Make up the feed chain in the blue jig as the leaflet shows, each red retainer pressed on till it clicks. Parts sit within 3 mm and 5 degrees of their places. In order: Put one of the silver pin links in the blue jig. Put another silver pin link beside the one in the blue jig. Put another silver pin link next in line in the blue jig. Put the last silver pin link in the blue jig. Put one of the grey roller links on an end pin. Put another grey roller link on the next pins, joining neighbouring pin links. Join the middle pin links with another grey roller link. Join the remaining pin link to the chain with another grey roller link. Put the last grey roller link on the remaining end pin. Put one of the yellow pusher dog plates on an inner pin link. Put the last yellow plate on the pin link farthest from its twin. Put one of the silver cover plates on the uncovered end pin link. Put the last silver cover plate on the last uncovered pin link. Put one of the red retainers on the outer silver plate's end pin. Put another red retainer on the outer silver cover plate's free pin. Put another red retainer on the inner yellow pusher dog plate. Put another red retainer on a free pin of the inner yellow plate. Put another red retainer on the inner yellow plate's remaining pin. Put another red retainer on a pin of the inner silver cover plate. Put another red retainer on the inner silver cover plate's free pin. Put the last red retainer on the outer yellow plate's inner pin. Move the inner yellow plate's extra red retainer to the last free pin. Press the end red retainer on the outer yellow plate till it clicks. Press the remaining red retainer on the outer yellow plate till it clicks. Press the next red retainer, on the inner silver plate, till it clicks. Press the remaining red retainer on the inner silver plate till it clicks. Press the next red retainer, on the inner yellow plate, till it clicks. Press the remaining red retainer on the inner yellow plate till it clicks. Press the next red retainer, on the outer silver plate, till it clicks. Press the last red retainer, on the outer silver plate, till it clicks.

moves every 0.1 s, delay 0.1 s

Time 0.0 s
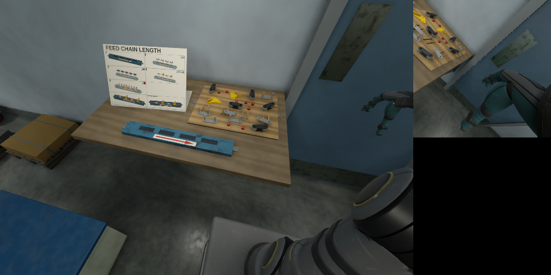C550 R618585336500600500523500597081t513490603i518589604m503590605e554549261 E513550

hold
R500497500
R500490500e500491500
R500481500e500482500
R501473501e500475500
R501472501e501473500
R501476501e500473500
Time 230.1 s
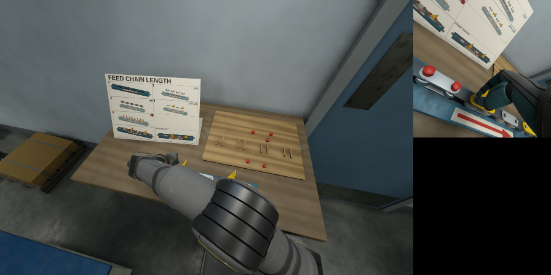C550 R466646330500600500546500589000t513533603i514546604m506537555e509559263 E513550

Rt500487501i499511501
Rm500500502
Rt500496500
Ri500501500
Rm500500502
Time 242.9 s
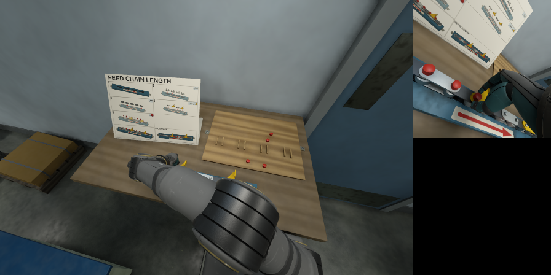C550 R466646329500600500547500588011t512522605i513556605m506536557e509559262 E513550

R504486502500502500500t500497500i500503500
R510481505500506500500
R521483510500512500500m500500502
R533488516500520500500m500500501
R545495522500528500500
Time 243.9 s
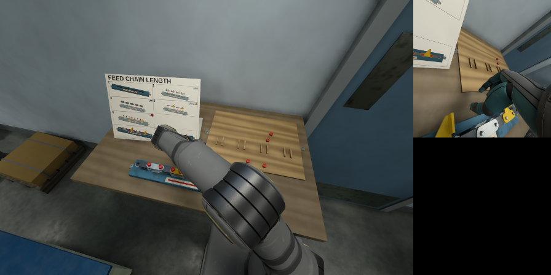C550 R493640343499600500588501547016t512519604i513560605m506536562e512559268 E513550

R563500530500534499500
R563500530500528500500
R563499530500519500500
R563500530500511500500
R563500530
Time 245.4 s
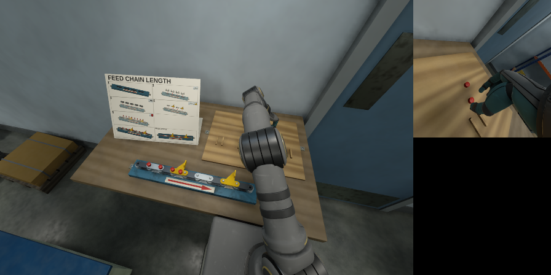C550 R572641380500600499600500503016t512519604i513560605m506536562e531573301 E513550

R531525515
R519517509
R509509504
hold
hold
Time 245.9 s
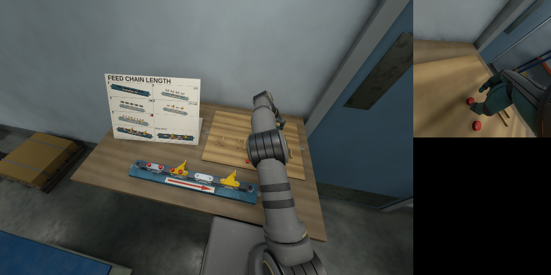C550 R582650385500600500600500503016t512519604i513560605m506536562e538582308 E513550

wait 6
R500500499
hold
hold
hold
R500502499
R499505499
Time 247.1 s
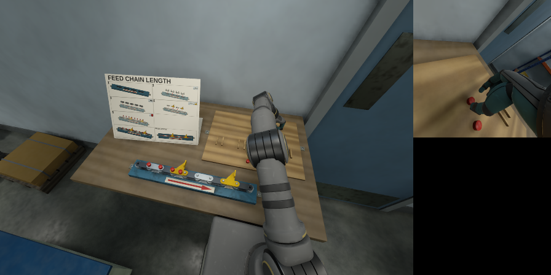C550 R582650385500600500600500503016t512519604i513560605m506536562e537582308 E513550

R499510499
R499513499
R499512499
R499509499t501503500i500498500
R500506499t501505500i500496500
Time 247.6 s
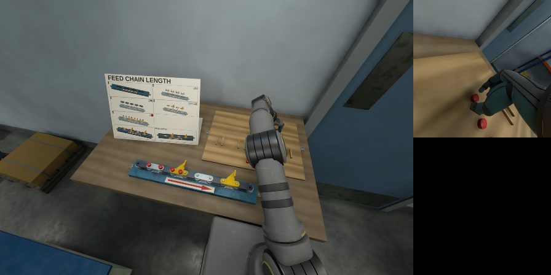C550 R581654385500600500600500503016t512519604i513560605m506536562e537583308 E513550

Rt500505500i500496500
R501502500t500505500i500495500
Rt500504500i500495500
Rt500504500i500495500
Rt500504500i500495500
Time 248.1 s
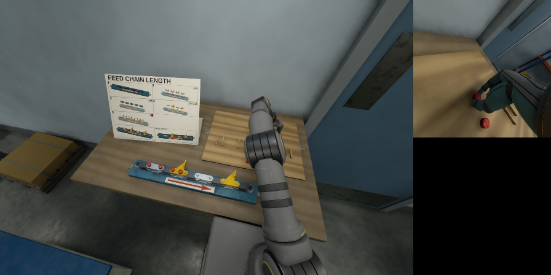C550 R581655385500600500600500503006t513526605i513554605m506536562e537584309 E513550

Rt500501500i500498500
Rt500505498i501495498m500500499
Rt500508497i501492497m500500497
hold
Rt501508498i501492498m500500497
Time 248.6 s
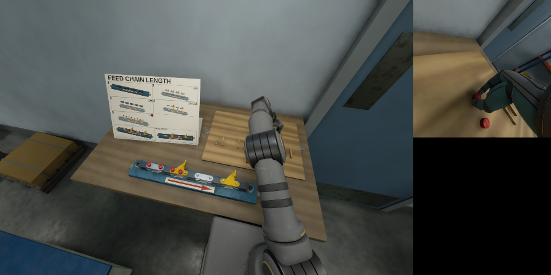C550 R581655385500600500600500504003t513528604i513551605m506536560e537584309 E513550

Rm500500497
R498496498
R493491496500498500500m500500497
R484482490500495500500
R472472483500492500500
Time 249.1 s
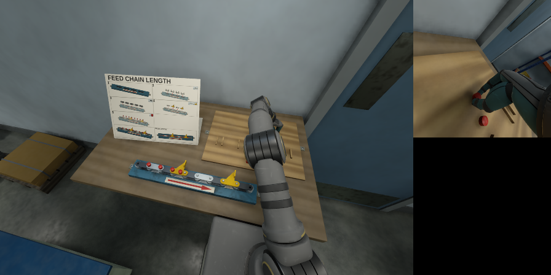C550 R580654384500600500600500505003t513528604i513551605m506537556e536583308 E513550

R460467476500488500500m500500498
R450469471500485500500
R444478467499483500500
R441488465499483500500m500501499
R440495464499482500500
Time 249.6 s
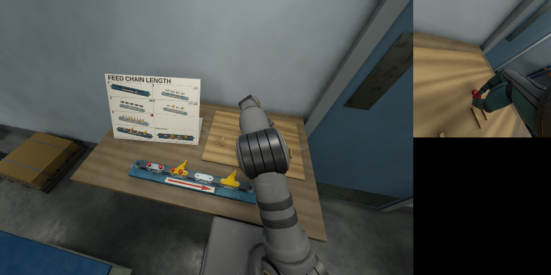C550 R559642372500600501597499526003t513528604i513551605m506537554e526564291 E513550

R439499465499482500500
R439499465499482501500
R440500465499482501500
R440500465499482500500
R441500465500482500500
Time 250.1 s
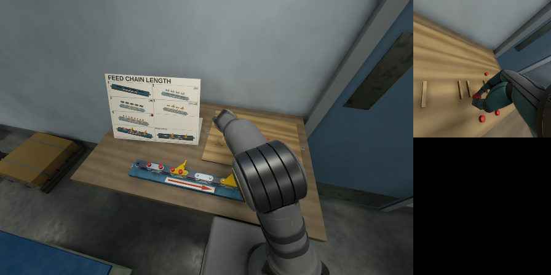C550 R536642359500600500588500548004t513528604i513551605m506538553e523556277 E513550

R440500466500482500500
R440499465499482501500
R440500465499483500500
R441499465499483500500
R441500466500482500500
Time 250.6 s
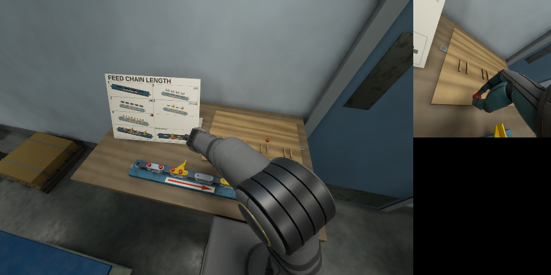C550 R509643344500600500572500570004t513528604i513551605m506538553e523553267 E513550

R441499466500482501500
R443500467499483501500
R449500470499485500500
R459500476499487500500
R470500483500491500500
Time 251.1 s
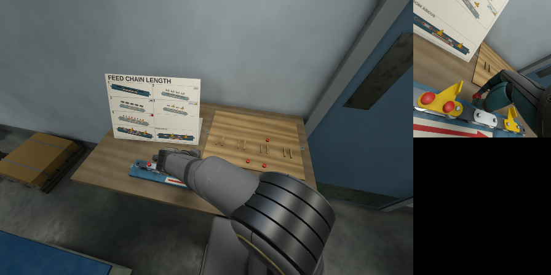C550 R485643330500600500553500585004t513528604i513551605m506538553e521552261 E513550

R483499490500494501500
R492499495
hold
hold
hold
hold
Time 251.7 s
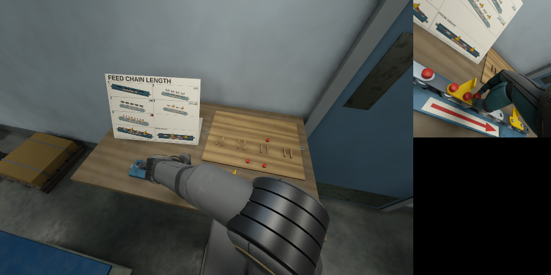C550 R478643327500600500546500589004t513528604i513551605m506538553e520553260 E513550

hold
hold
hold
hold
R502500501
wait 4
R502501500
R502503500
R502505500
R502506501
R502506501
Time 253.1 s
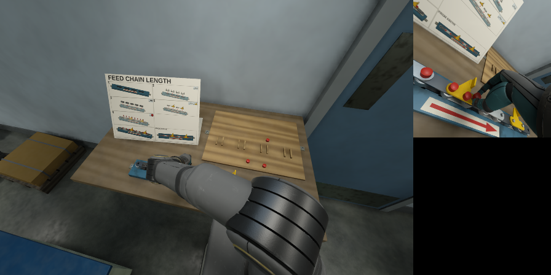C550 R479644327500600500547500589004t513528604i513551605m506538553e519553260 E513550

R501505501
R501503500
hold
hold
hold
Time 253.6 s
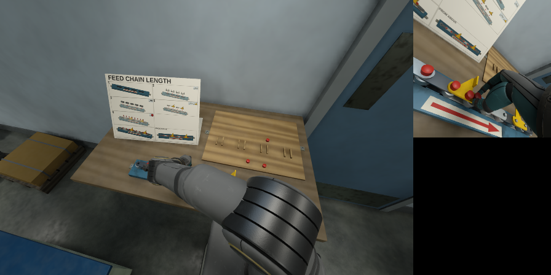C550 R479646327500600500547500589004t513528604i513551605m506538553e518553261 E513550

R501501500
hold
R502502500
Rt500506498i501494498
R502499500t500502500i500498500
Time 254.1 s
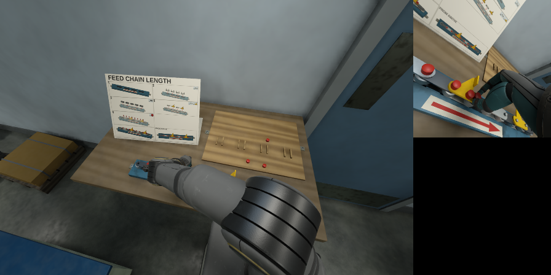C550 R479646327500600500547500589004t513528604i513551605m506538553e518554260 E513550

Rt500499500i500501500
Rt500499500i500501500
Rt500498500i500502500
Rt500498500i500502500
Rt500495500i500505500m500500501
